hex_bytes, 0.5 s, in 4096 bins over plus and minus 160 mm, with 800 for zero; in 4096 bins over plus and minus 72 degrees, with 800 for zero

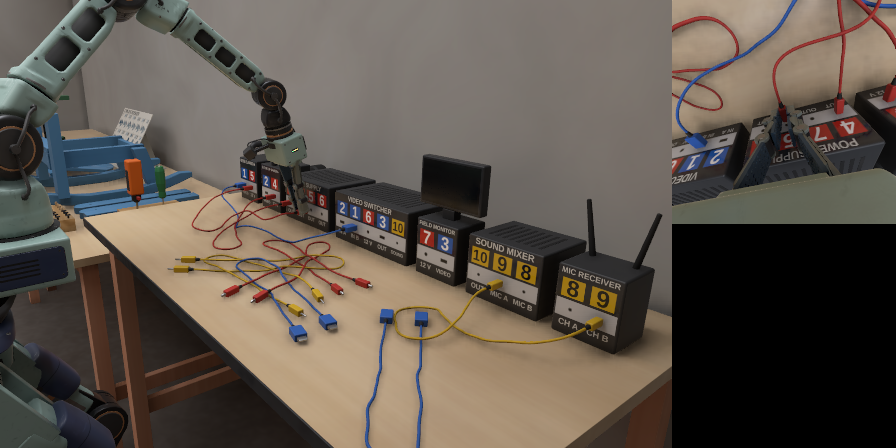R -87 352 1277, 22 96 17, -60 0 80, 11. Base. Camera 415, 0 30 95, 100 0 0

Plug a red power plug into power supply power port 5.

6E97FA84E7FD7FD801FFF7FC800800
